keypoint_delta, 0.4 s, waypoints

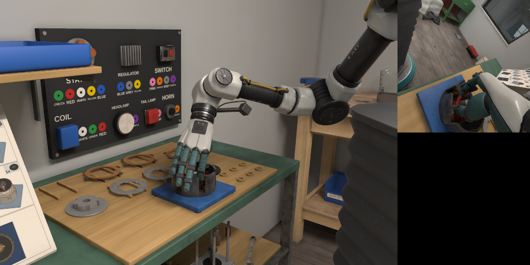R 0 346 819, -13 99 -1, -15 -3 -99, 58, tips 19 28 126, 21 64 126, 4 139 114, -16 134 108, -35 118 91. Base. Camera 405, 0 27 96, 100 -1 0

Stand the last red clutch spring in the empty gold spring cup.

R499478500501500483505500515t501510499i500495499m500499501r500500500l500500500 B500500500
